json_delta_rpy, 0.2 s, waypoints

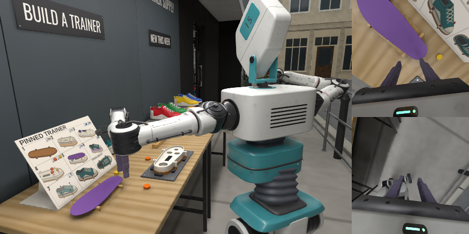R 300 -301 192, 0 0 -100, -39 -92 0, 51. L 324 524 64, 0 0 -100, 98 18 0, 64. Base. Camera -649 664 526, 90 -37 -23, -39 -92 -3

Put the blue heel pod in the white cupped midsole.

{"right": {"position": {"x": 0.0, "y": 0.1, "z": 0.0}, "rotation": {"roll": -0.1, "pitch": 0.1, "yaw": 0.0}, "grip": 0.40}, "left": {"position": {"x": -0.5, "y": 0.0, "z": 0.0}, "rotation": {"roll": 0.0, "pitch": -0.2, "yaw": 0.0}}, "base": {"forward": 0.0, "left": 0.0, "turn_left": -3.9}}
